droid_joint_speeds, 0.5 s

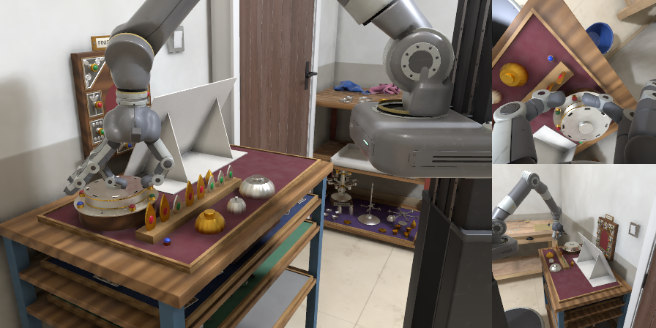R joints 12 39 20 101 -30 46 -11, 633 33 137, 6 1 -100, 96 27 6, 26, tips 0 -26 158, 30 122 159, 0 23 160, -30 122 159. Torso joints 862. Base. Camera 380 871 486, 2 -94 -34, -100 -2 0

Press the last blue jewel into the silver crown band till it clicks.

[0.05, 0.05, 0.12, 0.38, -0.18, -0.40, -0.48, 0.83, 0.000, 0.000, 0.000, 0.000, -0.002, 0.002, 0.000, 0.000, 0.000, 0.000, 0.000, 0.000, 0.000, 0.000, 0.000, 0.000]
